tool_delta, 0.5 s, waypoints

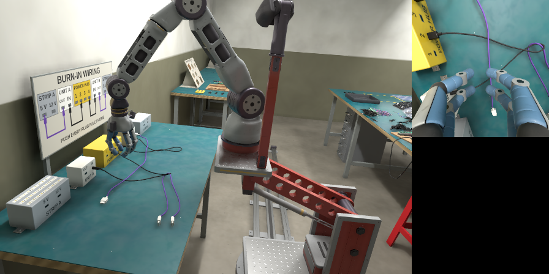R -292 460 1066, 2 100 7, 94 1 -34, 20, tips 19 -18 146, 18 18 146, -18 18 146, -18 -18 147. Base. Camera 570, 2 34 94, 100 -6 0

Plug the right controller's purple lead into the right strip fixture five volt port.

R411523546502503471501t500500500i500500500m500501500r500500500 B500500500
